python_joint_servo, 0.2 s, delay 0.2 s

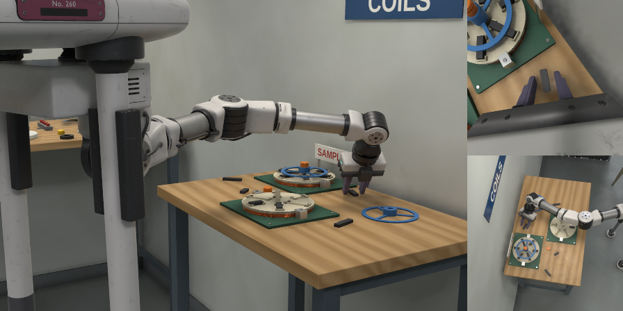R joints -11 96 102 58 113 86 -97, 959 -102 16, 38 42 -82, 74 -67 0, 36. Torso joints 578. Base. Camera -518 -915 441, 75 63 -20, 64 -77 0
arm.servo_j([-0.195, 1.669, 1.778, 1.012, 1.978, 1.506, -1.690])
arm.gripper.move(0.036)
torso.move(0.578)
base.move(0.000, 0.000, 0.000)

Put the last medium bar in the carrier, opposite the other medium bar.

arm.gripper.move(0.000)
